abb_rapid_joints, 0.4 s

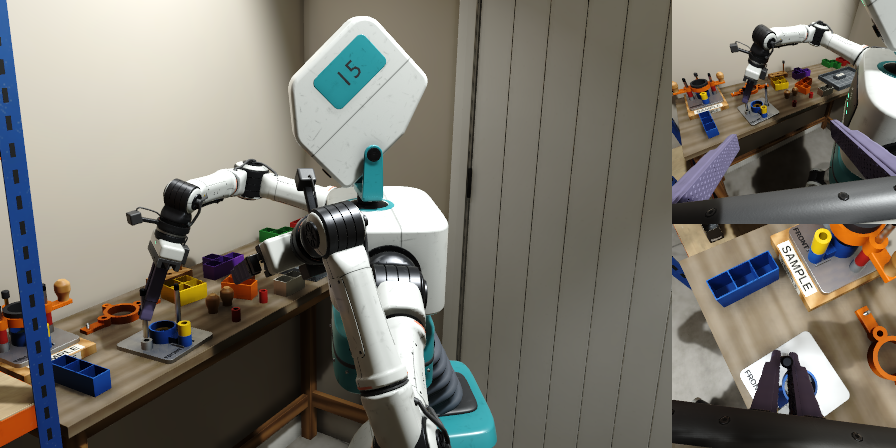R joints 100 30 -89 101 -96 82 52, 526 -74 932, 33 12 -94, 33 -94 0, 11. L joints 4 68 63 131 -37 91 3, 237 232 1148, 32 -83 -46, -89 -43 16, 128. Torso joints 269. Base. Camera 199 1270 1515, -5 -96 -28, -100 5 0
T_ROB_R: MoveAbsJ [100.4,30.4,-88.5,100.6,-95.9,81.9,52.0], vmax, fine, tool0;
T_ROB_R: g_MoveTo 10.9;
T_ROB_L: MoveAbsJ [4.0,68.0,63.1,131.2,-36.5,91.4,3.0], vmax, fine, tool0;
T_ROB_L: g_MoveTo 128.0;
Set_torso [269.2];
Set_base [0.0,0.0,0.0];

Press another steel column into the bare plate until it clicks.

T_ROB_R: MoveAbsJ [100.1,30.6,-88.7,101.0,-96.5,81.4,52.1], vmax, fine, tool0;
T_ROB_R: g_MoveTo 0.0;
